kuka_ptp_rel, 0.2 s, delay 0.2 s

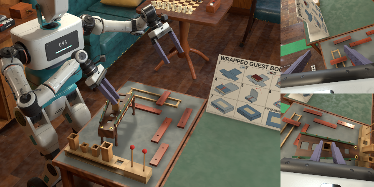R joints 75 24 -67 119 -128 93 58, 485 1 172, 54 27 -80, 45 -90 0, 33. L joints 55 62 -22 113 -118 99 34, 534 390 251, 61 5 -79, 9 -100 0, 128. Torso joints 295. Base. Camera 1513 -1022 1196, -54 63 -57, 76 64 -1

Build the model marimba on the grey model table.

R: PTP_REL {A1 -1.02, A2 0.24, A3 -0.89, A4 0.13, A5 -1.34, A6 -0.85, A7 0.19}
R: GRIP(22.7)
